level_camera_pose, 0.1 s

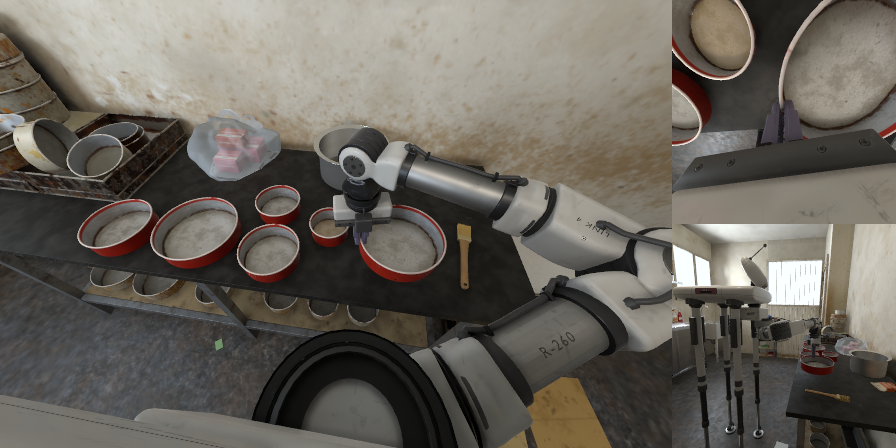R 57 441 328, 6 100 0, 100 -6 4, 4. Base. Head 8 50. Camera 1326, 0 77 64, 100 0 0
R514610332506600500600494504004 B500500500 E500500

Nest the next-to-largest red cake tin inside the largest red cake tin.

R504606331507600501599493513000
